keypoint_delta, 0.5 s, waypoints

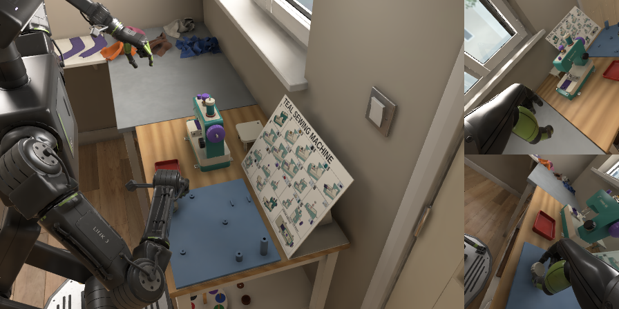R -196 905 839, 0 100 0, -4 0 100, 14, tips 16 25 124, 16 66 125, 6 44 69, -10 40 62, -21 39 56. L -340 674 1331, 17 99 -2, -98 17 13, 29, tips 15 -16 124, 15 -77 125, 6 -43 74, -10 -40 66, -21 -39 60. Base. Camera 930, -1 64 77, 100 1 0

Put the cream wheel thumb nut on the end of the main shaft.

R511475499485500520488499491t501516496i502487496m500500495r500501496l500500497 L500500500t500501500i500500500m500500500l500500500
